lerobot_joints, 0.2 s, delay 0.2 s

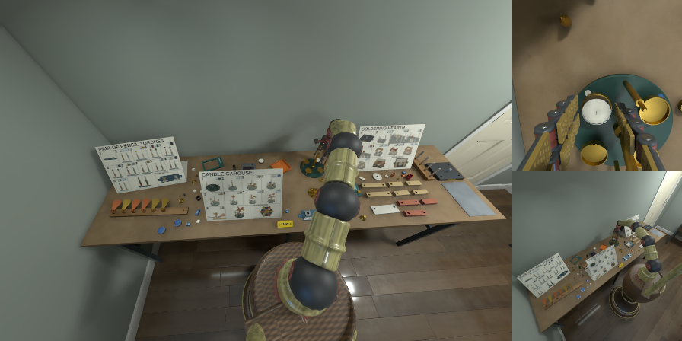R joints 44 58 19 43 5 61 58, 619 -532 53, 3 7 -100, -97 25 -1, 48. Torso joints 273. Base. Camera 49 156 938, 57 -22 -79, -36 -93 0
{"j1.pos": 43.6, "j2.pos": 58.3, "j3.pos": 19.0, "j4.pos": 43.4, "j5.pos": 4.9, "j6.pos": 60.7, "j7.pos": 58.4, "grip.pos": 37, "t1.pos": 272.9, "forward.pos": 0.0, "left.pos": 0.0, "turn_left.pos": 0.0}

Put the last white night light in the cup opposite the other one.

{"j1.pos": 43.7, "j2.pos": 55.3, "j3.pos": 18.3, "j4.pos": 44.7, "j5.pos": 4.8, "j6.pos": 63.1, "j7.pos": 58.6, "grip.pos": 37, "t1.pos": 273.0, "forward.pos": 0.0, "left.pos": 0.0, "turn_left.pos": 0.0}
